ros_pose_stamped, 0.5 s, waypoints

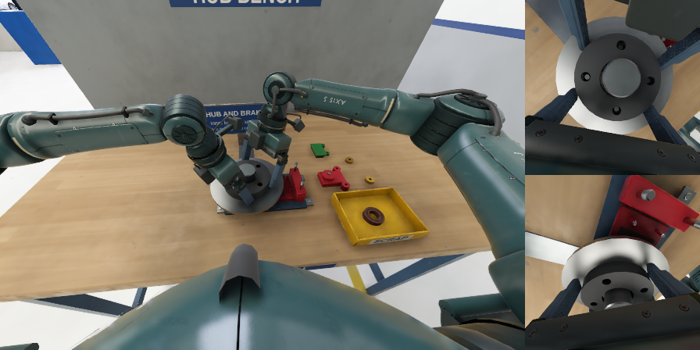R 453 -27 76, -17 25 -95, -82 -57 -1, 110. L 406 39 74, 17 -25 -95, -81 -58 1, 110. Base. Head -5 46. Camera 111 -7 412, 69 -6 -72, -9 -100 0
right_pose: {position: {x: 0.4532, y: -0.0270, z: 0.0755}, orientation: {x: -0.877, y: 0.456, z: 0.132, w: 0.072}}
right_gripper: {position: 0.1100}
left_pose: {position: {x: 0.4063, y: 0.0393, z: 0.0742}, orientation: {x: 0.880, y: -0.451, z: 0.132, w: 0.072}}
left_gripper: {position: 0.1100}
base: {forward: 0.0000, left: 0.0000, turn_left: 0.000}
head: {pan: -0.089, tilt: 0.803}

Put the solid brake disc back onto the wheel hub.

right_pose: {position: {x: 0.4453, y: -0.0176, z: 0.0567}, orientation: {x: -0.878, y: 0.448, z: 0.148, w: 0.080}}
right_gripper: {position: 0.1093}
left_pose: {position: {x: 0.4108, y: 0.0322, z: 0.0600}, orientation: {x: 0.878, y: -0.447, z: 0.151, w: 0.079}}
left_gripper: {position: 0.1097}
base: {forward: 0.0000, left: -0.0002, turn_left: 0.000}
head: {pan: -0.100, tilt: 0.797}
